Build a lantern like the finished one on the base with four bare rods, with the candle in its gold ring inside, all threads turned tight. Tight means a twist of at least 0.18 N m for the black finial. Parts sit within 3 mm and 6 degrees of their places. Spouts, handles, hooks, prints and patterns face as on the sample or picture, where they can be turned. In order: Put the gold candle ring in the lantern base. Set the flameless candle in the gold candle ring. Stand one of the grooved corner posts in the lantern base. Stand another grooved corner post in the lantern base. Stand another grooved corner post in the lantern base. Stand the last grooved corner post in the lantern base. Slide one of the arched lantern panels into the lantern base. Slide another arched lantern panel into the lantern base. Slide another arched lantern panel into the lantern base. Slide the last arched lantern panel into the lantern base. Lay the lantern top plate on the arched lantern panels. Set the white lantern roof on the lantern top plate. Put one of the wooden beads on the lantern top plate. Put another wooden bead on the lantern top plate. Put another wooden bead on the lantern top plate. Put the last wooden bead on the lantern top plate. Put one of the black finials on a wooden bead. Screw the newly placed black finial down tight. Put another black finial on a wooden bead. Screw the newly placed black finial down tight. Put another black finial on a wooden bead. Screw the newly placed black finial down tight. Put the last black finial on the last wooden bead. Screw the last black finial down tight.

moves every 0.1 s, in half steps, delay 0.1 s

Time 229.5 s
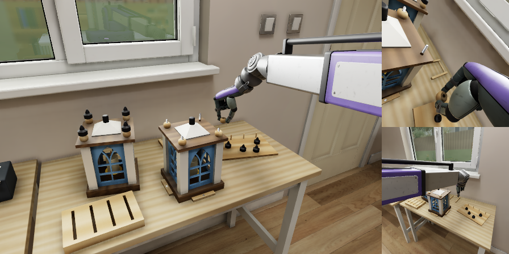C526 R526588452501600500418500557003t516529622i516561622m507532571r492528565l483531556e557534415

R432426458500500498500
R432434456
R432444456
R446466464
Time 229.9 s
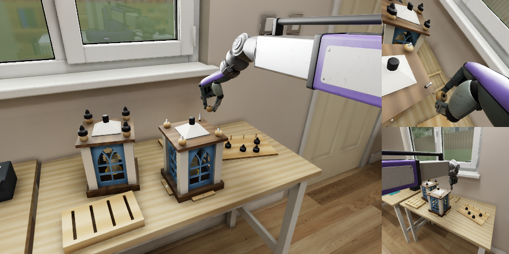C526 R514576445502600500418501557003t516529622i516561622m507532571r492528565l483531556e548525409

R466498478
R486514492
R498512498
hold
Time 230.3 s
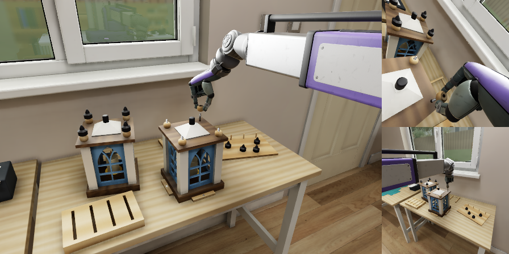C526 R507576441502600500418501557003t516529622i516561622m507532571r492528565l483531556e541523405

hold
R502498498
hold
hold
Rt501513496m500501499r500501498l501500503
hold
hold
Rl501500503
Rr500500497
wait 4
R500504500
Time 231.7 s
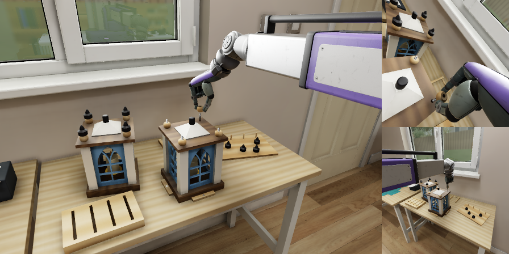C526 R507576441501600500418501557003t515529622i516561622m507533570r492529565l484531558e541523405

R500508500
R500510500
R502508500
R502504498
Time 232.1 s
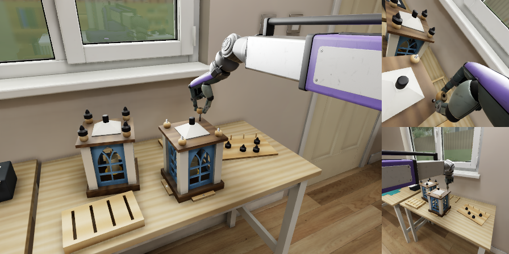C526 R507578441502600500418501557003t515529622i516561622m507533570r492529565l484531558e541525405

R502500498
hold
hold
R502506500
R502516500
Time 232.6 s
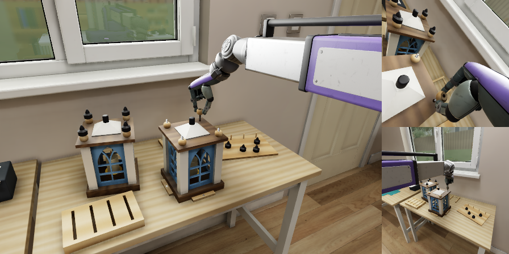C526 R507578441501600500418501557003t515529622i516561622m507533570r492529565l484531558e541526405

R502524500
R502524498
R502520498
R502514498
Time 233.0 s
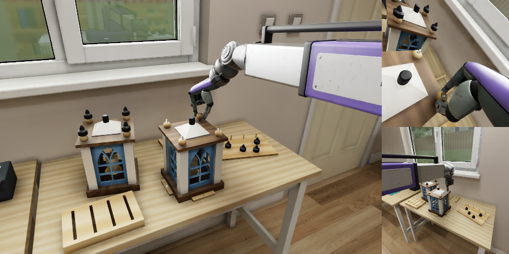C526 R507583441502600500418501557003t515529622i516561622m507533570r492529565l484531558e541529405

R502506500
hold
hold
R502498498
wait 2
Rt501510497i501492498r500500498l500500502
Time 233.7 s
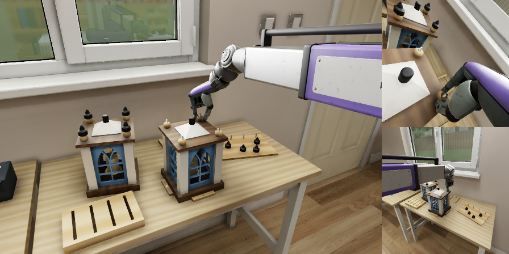C526 R507585441502600500418501557003t515529622i516561622m507533570r492529565l484531558e541531405

R502496498t500503499i500497499r500500499l500500501
Rt500499500i500501500r499500500l501500500
R502494500r499500500l501500500
R502484500i500501500r500500499
R502470500t500499500i500501500r500500499
R502452498t500497500i499503501
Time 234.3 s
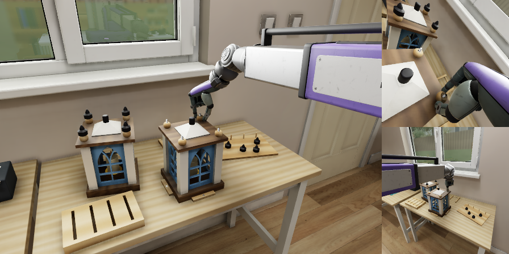C526 R507584441502600500418501557006t515527622i516563622m507533570r492529566l483531558e541530405

R502440498t500493500i499509501m500500504r500500503l500500502
R502442498t500495500m500501505r500500505l500500505
R502454498t500499500i500505500m499502511r499502509l499501510
R502474500t500502500m500501506
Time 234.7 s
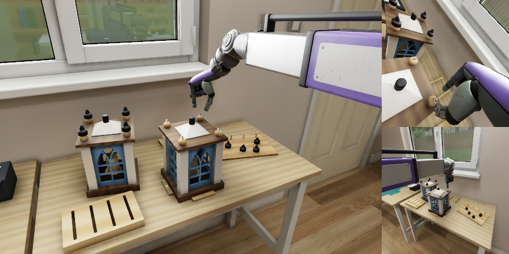C526 R507572441502600500418501557016t515521622i515571623m507533574r492529570l483530561e541520405

Rm500501504r499502505
Rm500501503r500501503
Rl500501502
Rm500501503l500501503
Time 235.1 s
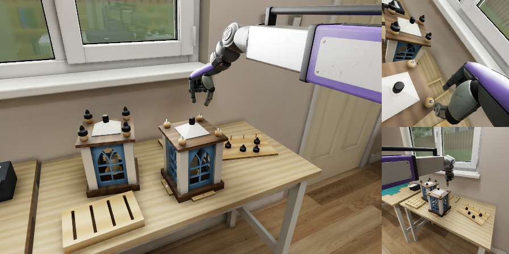C526 R507570441502600500418501557015t515523622i515571623m507535581r491531577l482531568e541519405

R502498498m500501503
Rm500501503
hold
R502498498m500501502
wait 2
Ri500502500m499500501
Rt499493501i501510500m499505511
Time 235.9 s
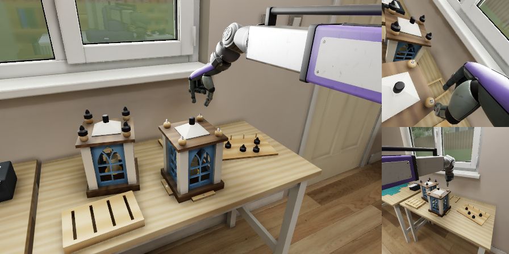C526 R507570441501600500418501557016t515523622i515572623m506537586r492531578l482532570e541519405

Rt499481502i502520499m498524528
Rt500472500i505526497m499545534
Rt501474499i506522496m501554524
Ri506513497m502543509
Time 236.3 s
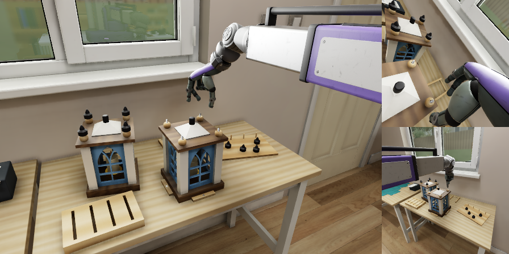C526 R507570441501600500418501557077t515497623i520598620m505579623r492531578l482532570e541519405

Rt500493499m501526500
hold
hold
R514510504t500503500i500497501m500496500
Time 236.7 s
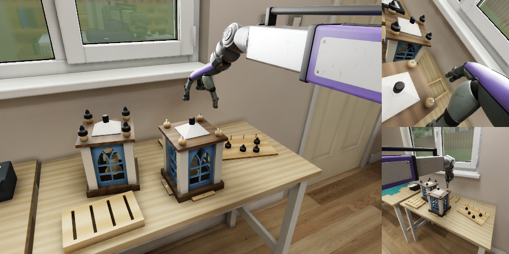C526 R507570441501600500418501557093t515490622i524604619m506605623r492531578l482532570e541519405

R528522512t500507500i500494502m500492500
R548542524t500510500i500491503m500489500
R562554532t500510500i500492502m500489500
R572566538t500510500i500492502m500489500
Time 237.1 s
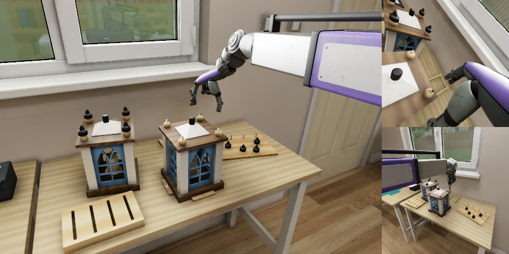C526 R515578445501600500418501557079t515500622i523595622m506593623r492531578l482532570e548525409

R578572540t500511500i500492501m500489500
R580576542500500502500t500510500i500491501m500489500
R578576540t500508500i500490501m500489500
R576576540t500506500i500489500m500495500
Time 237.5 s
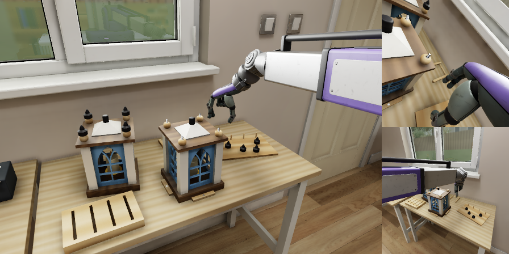C526 R530593454500600500418500557055t515512622i523584623m506579623r492531578l482532570e561539417

R576578540t500505500m500496500
R576578540t500506500
R576578538t500501499i500503500m500496499r500500499
R570578534t500496500i500499500m501500500
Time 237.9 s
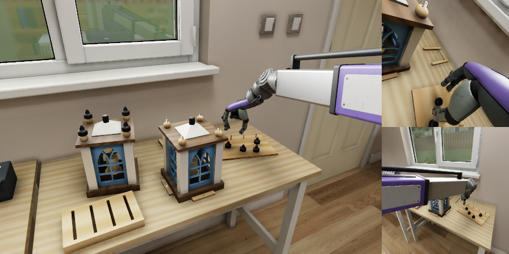C526 R545609462500600499418500557043t515518622i523577623m506575623r492531578l482532570e573553425

R560572532502500500500t500499500i500499500
R544560522i500499500m500501500
R528544512t500507499i500498500m500498500l501500500
R512522504500500500500t500502500i500499500m499500500l500500501
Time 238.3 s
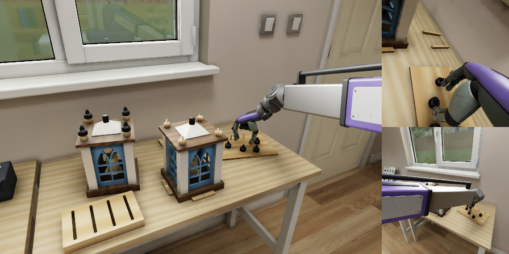C526 R554622467500600500418500557043t515518622i523576623m506575623r492531578l482532570e581564430

Rt500502500m500501500
hold
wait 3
R500498500
hold
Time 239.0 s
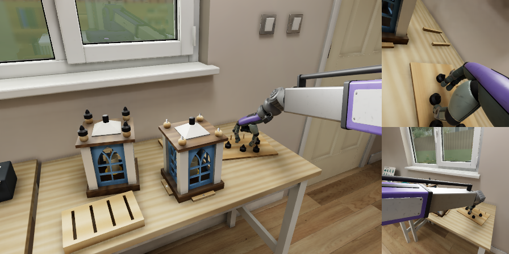C526 R555623467500600500418500557041t515520622i523575623m506576623r492531578l482532570e582565430

hold
hold
R500518498t500503500i500496500m500497500
R500536498t500505500i500495500m500495500
R500540498i500495500m500495500
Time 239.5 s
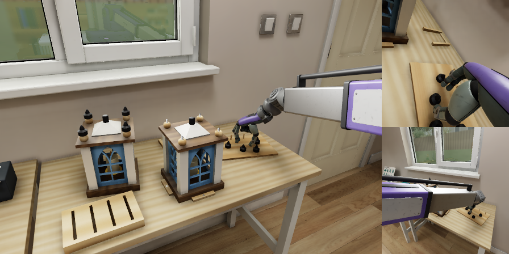C526 R554625467500600500418500557038t515521622i523573623m506574623r492531578l482532570e581568431

R500528500t500505500i500495500m500495500
R500514498t500504500i500495500m500495500
Rt500505500i500494500m500495500
Rt500505500i500494500m500495500
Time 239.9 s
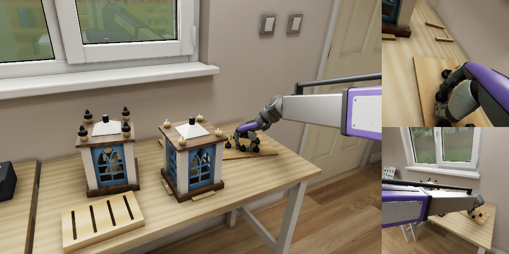C526 R554631467500600500418500557026t515527622i523566623m506567623r492531578l482532570e581572431

Rt499505500i500494499m500495500
Rt499500500i500499500m500495500
Rt500505498i500498500m500499499l501500500
Rt501512496i499496499m500497498r500499497l501500497
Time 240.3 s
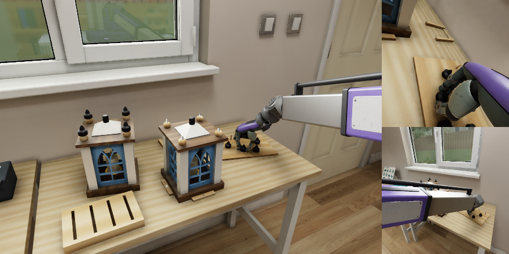C526 R554631467500600500418500557021t515528623i524563623m506563623r492531578l482532570e581572431

Rt502513496i499495499m500496498r500499496l502499496
Ri499494499r500499496
R502490500i499493499m500494498r500499496l502500496
R502474500r500499496l501499496
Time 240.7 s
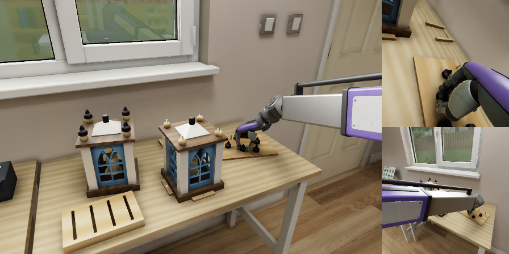C526 R554631467500600500418500557019t516530622i524563623m506564623r492530574l483531566e581571431

R492452498500496500500t501511497r500499496l501499496
R474432498500486500500t501512497r500499496l501499496
R452420498500476500500t501513496m499494498r500499496l501500497
R430418496500468500500r500499496l501500498
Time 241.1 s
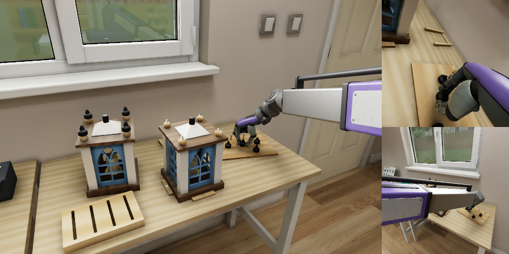C526 R551621467500600500414500552018t515530622i524562623m507564623r492529570l484530561e578561433

R414422492500462502500t501514495m500493497r500499496l500501498
R404426490500458502500t502515494i499493498m500493497r500500496
R404428484500454502500t502515495l500501499
R404430478500452500500r500500497l500501499
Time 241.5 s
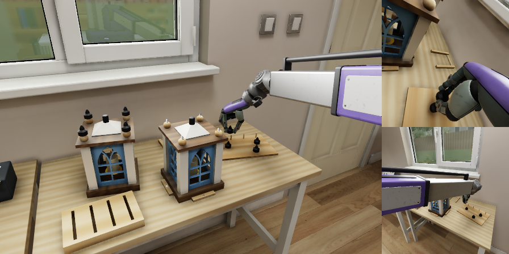C526 R534606466500600500404500527018t516531622i524562623m506564623r492528566l483531558e564549438

R406432470498454500500i498492498
R406434464498456502500
R408436456498460502500
R410440448500466502500
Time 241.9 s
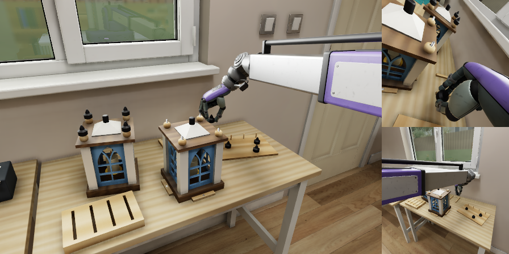C526 R515593460500600500400500496018t516531622i523562623m506564623r492528564l483531557e547538440

R412440438500474502500
R418444432
R422446426498496500500
R426450420
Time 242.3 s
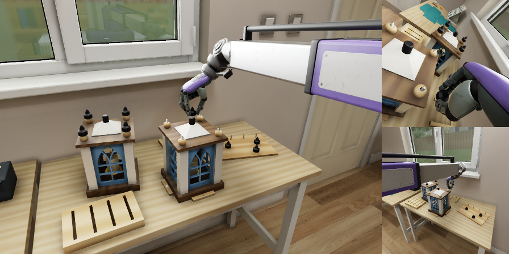C526 R499583449500600500402500482018t516531622i523562623m506564623r492528564l483531557e535530435

R430456418
R438464418
R450480430
R470502454t500514495r499501499
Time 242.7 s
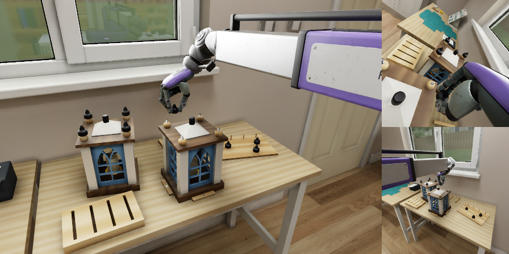C526 R485574434500600499402500482018t516531622i523562623m506564623r492528564l483531557e523523420

R486514478
hold
R502500498500500502500
hold
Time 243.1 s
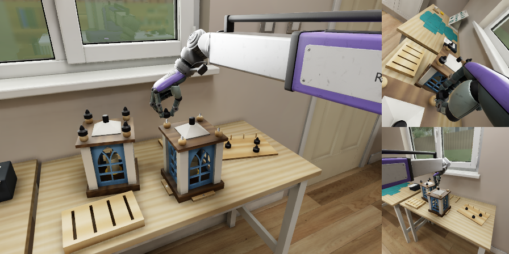C526 R480576428500600499402500482018t515531622i523562623m506564623r492529564l483531557e519524415

hold
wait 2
R504498498
R506498498
hold
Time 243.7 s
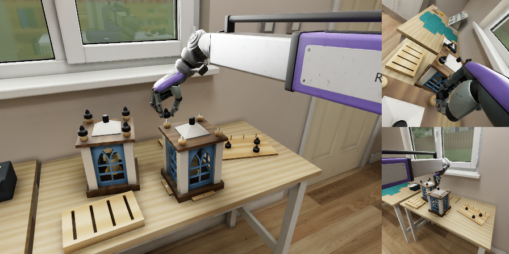C526 R481576427499600499402499482018t515531622i523562623m506564623r492529564l483531557e520524414

R504498500
R502498500
hold
Rm500492497l501500502
hold
hold
Rl501500502
Rr500500498
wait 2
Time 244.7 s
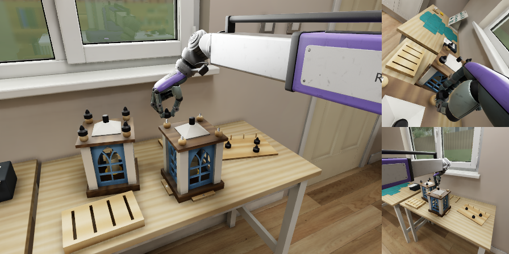C526 R481576428499600499402499482018t515531622i523562623m506564623r492529564l483531558e520524415

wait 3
R502502498
R502508498
R502510498
R502508500
R502504500
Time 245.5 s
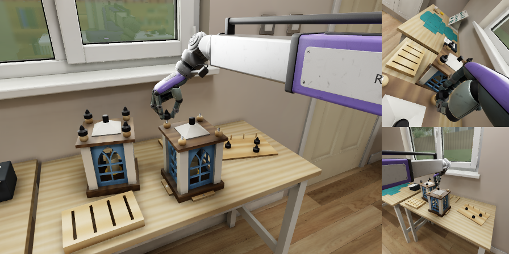C526 R481578427499600499402499482018t515531622i523562623m506564623r492529564l483531558e520526415

hold
hold
hold
R504502498
R504506498
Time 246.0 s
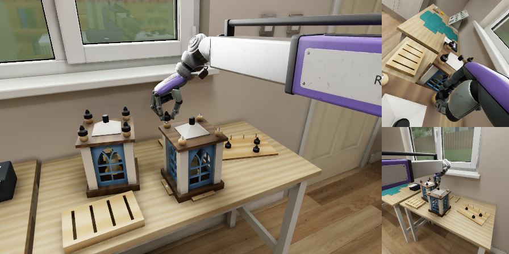C526 R481578428499600499402499482018t515531622i523562623m506564623r492529564l483531558e520526415

hold
R502500498
hold
hold
R502498500500512500500
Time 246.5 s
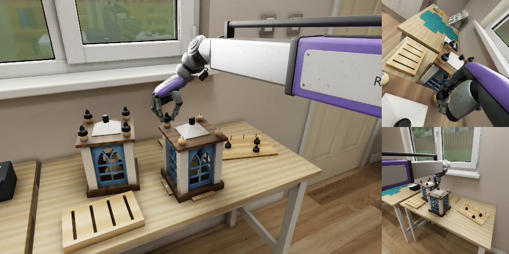C526 R481579427499600499402499482018t515531622i523562623m506564623r492529564l483531558e520527415

R502498500500524500500
R502498498500544500500
R502500498500564500500
R502500498500590500500
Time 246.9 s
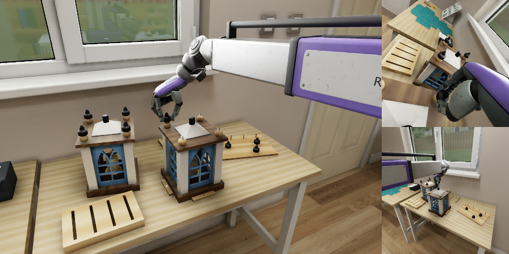C526 R481579427499600499400499503018t514530622i523562623m506564623r492529564l483531558e521527407

R502500500502612498500
R502500498502620498500
R502500498502618500500
R502500498502618500500
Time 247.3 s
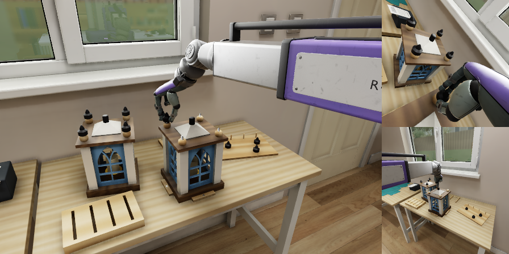C526 R480579428500600499421501562018t514531621i523562623m506564623r492529564l483531558e519527393

R502500500502618500500
R502500500502622498500
R502500500502624498500
R504498500502624498500
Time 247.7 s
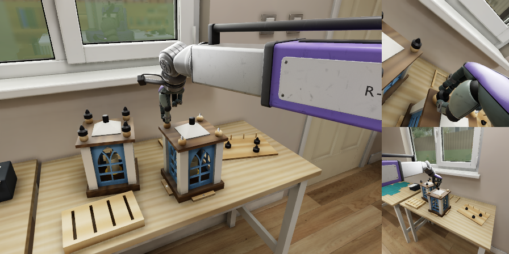C526 R480579428499600500500500600018t514531621i524562623m506564623r492529564l483531558e499527381

R504498500500626498500
R504500500500628498500
R504498500498624498500
R504498500498624498500
